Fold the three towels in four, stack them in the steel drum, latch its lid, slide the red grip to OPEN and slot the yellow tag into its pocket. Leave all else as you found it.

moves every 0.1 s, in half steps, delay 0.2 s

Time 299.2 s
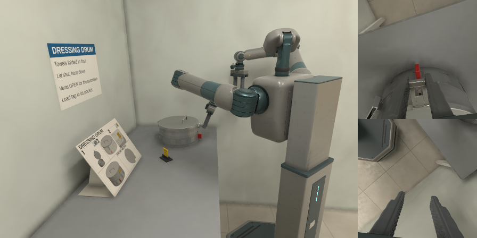C517 R607582657500600500445500584050e692508647 L539636628461591512470500405030e505540573

hold
L493502500
hold
hold
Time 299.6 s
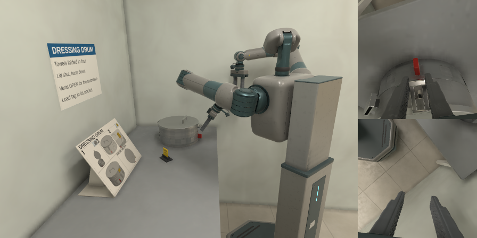C517 R608582657500600500445500584050e691508647 L536639629447583517469500405030e510541577

hold
hold
L497500498500500500512
hold
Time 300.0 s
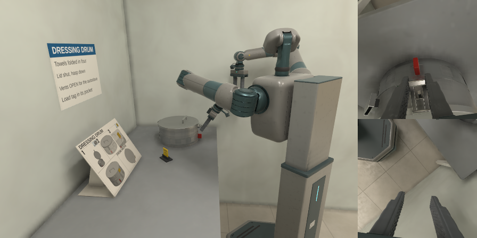C517 R607582657500600500445500584050e691508647 L536639629447583517469500405030e510541577

hold
hold
L509494494504500508500
L521490490507500522500
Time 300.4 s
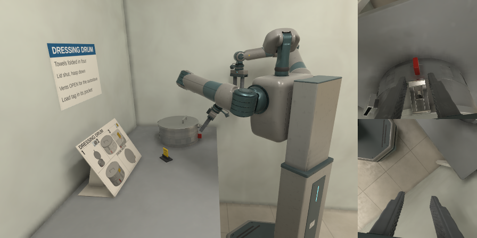C517 R607582657500600500445500584050e692508647 L535640629447583517469500405042e510541577

L533488486513500535500
L541484486514500543500
L535486487513500538460
L520490492508500524460
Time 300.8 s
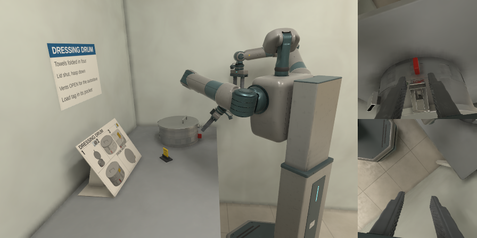C517 R607582657500600500445500584050e692508647 L540638627434572521469500405042e520541583

L504496493502500511466
L498500496501500503500
L488506499
L473514504
